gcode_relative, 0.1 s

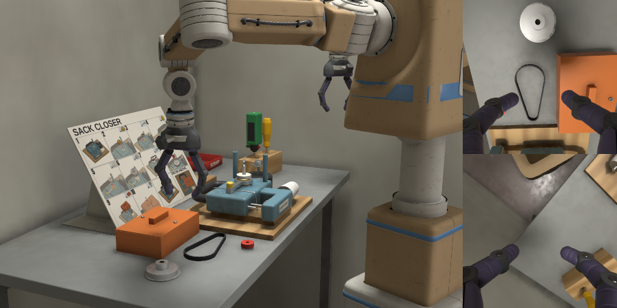R 430 -215 248, 0 0 -100, 48 88 0, 47, tips 0 -32 146, 0 32 147. L 305 486 145, 0 -1 -100, 91 41 0, 49, tips 0 33 146, 0 -32 146. Base. Camera -680 1214 512, 73 -65 -23, -67 -75 0

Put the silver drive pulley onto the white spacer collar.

T1 G91 G1 X0.0 Y0.0 Z0.0 A0.0 B0.0 C0.0 S47.3
T2 G91 G1 X-8.3 Y20.2 Z-5.6 A0.0 B0.0 C0.0 S49.0
